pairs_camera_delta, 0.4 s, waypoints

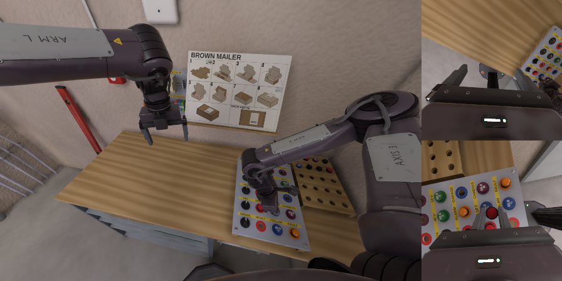R 268 276 575, 48 72 49, -30 67 -68, 27. L -147 -5 487, 0 72 69, 98 -12 13, 110. Base. Camera 735, 0 -72 -69

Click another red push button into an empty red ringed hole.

R: position x=-51 y=+37 z=-22 rotation rx=-0.4 ry=+2.4 rz=+2.9 grip=-27 | L: position x=-1 y=+0 z=+0 rotation rx=+0.0 ry=+0.0 rz=+0.0 | base forward=+0 left=+0 turn_left=+0.0
